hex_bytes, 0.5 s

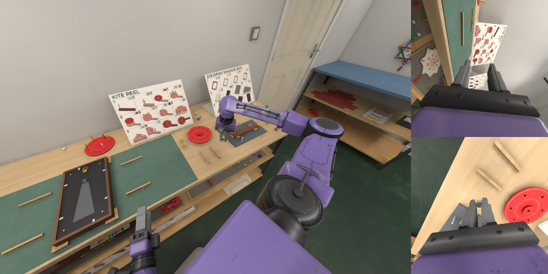R 97 531 520, -1 100 0, -98 -1 19, 15. L -217 535 151, -31 8 95, -3 -100 8, 40. Base. Head -43 45. Camera 625, 0 71 71, 100 0 0

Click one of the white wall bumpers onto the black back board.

BF2D5F7778067F3434FFF800800800800800800930800800800800800
